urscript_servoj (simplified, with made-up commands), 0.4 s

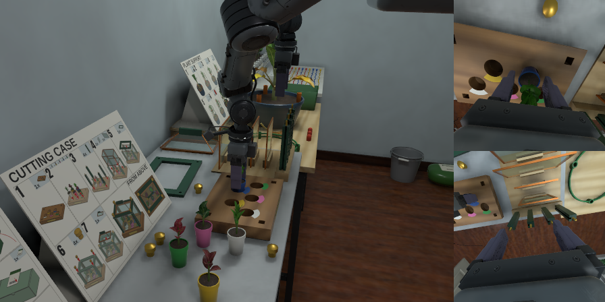R joints 88 67 -119 132 -67 -21 -29, 289 -304 276, 0 0 -100, 0 -100 0, 94. L joints 60 -7 -119 60 -54 -14 -21, 371 -51 63, 0 0 -100, -1 -100 0, 58. Torso joints 657. Base. Camera 182 961 571, 20 -90 -38, -97 -23 3
right: servoj([1.5320, 1.1778, -2.0709, 2.3067, -1.1659, -0.3635, -0.5124])
right: rq_move(0)
left: servoj([1.0453, -0.1275, -2.0723, 1.0403, -0.9510, -0.2473, -0.3588])
left: rq_move(99)
set_torso([0.657])
set_base([0.000, 0.000, 0.0000])

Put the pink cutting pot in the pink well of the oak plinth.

left: servoj([1.1058, -0.0868, -2.0265, 1.1683, -1.0180, -0.2719, -0.2960])
